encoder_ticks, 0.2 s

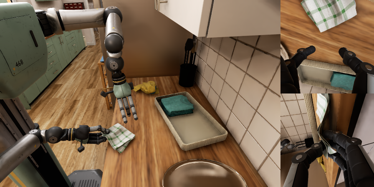R joints -4 21 -89 100 73 -10 -169, 337 11 933, 93 23 -29, -28 -6 -96, 1, tips 0 -9 146, 23 2 146, 0 10 149, -23 0 145. L joints 92 24 -105 114 -69 -13 101, 459 38 1060, 14 -13 -98, -21 96 -16, 48, tips 0 33 145, 23 -101 130, 0 -32 147, -23 -100 132. Torso joints 917. Base. Camera 524 -529 1524, 0 84 -55, 100 -3 -4
2001,2290,1032,3181,2883,1937,128,1,0,-9,146,23,2,146,0,10,149,-23,0,145,3091,2324,858,3350,1263,1903,3199,48,0,33,145,23,-101,130,0,-32,147,-23,-100,132,917,0,0,2048

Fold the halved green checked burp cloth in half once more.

2001,2291,1031,3185,2883,1936,125,0,0,4,141,23,-1,144,0,-1,145,-23,-2,144,3077,2288,865,3344,1262,1879,3297,48,0,33,145,23,-102,129,0,-32,147,-23,-103,128,916,0,0,2048
